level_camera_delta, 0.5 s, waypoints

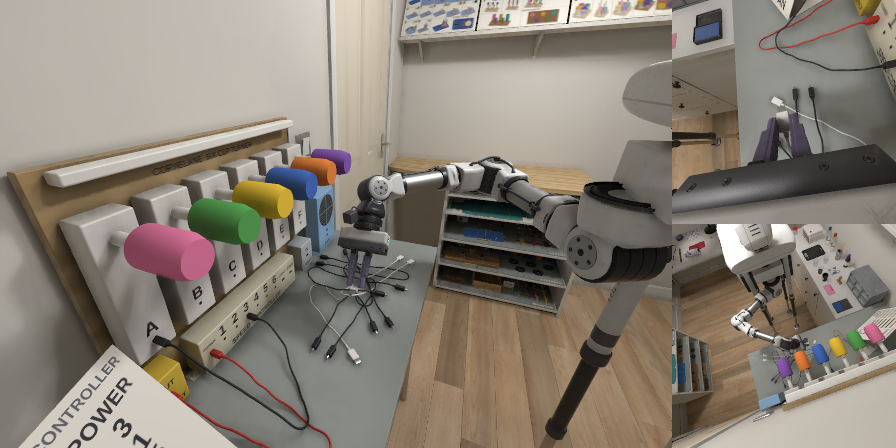R 36 419 566, -23 79 -57, -93 0 37, 16. Base. Camera 1391, -1 43 90, 100 2 0

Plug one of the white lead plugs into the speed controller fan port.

R444489554500568501484 B500500500
